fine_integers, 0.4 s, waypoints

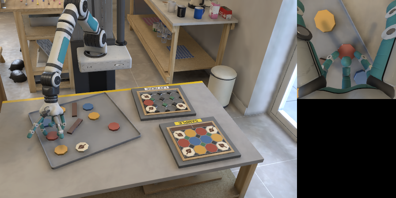R 660 -282 33, 39 -10 -91, -86 -39 -33, 97, tips 0 -119 127, 111 -36 130, 19 24 149, 12 -17 93, -28 -11 149. Base. Camera 1738 -170 969, -78 25 -58, 27 96 6
65977,-28180,3315,-24377,16495,-5860,9730,0,-11866,12710,11129,-3581,12951,1948,2376,14908,1194,-1674,9330,-2809,-1088,14886,0,0,0

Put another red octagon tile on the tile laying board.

64820,-24375,6656,-24448,16309,-5842,8305,0,-11840,12731,11164,-3587,12916,1152,1846,14629,1184,-1666,9332,-2051,-558,14605,-32,58,0
